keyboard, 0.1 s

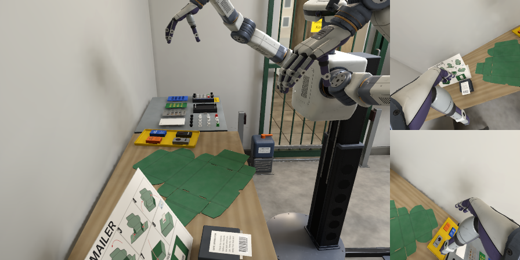R -51 116 1134, 0 100 0, -100 0 -7, 96, tips 15 -12 123, 21 106 124, 4 106 125, -13 107 122, -28 104 102. L 263 178 642, 0 100 8, 99 -1 12, 96, tips 15 12 123, 21 -106 124, 4 -106 125, -13 -107 122, -28 -104 102. Base. Camera 1528, -1 42 91, 100 3 0

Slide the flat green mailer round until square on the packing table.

L> a12 f18 s8 i2 q1
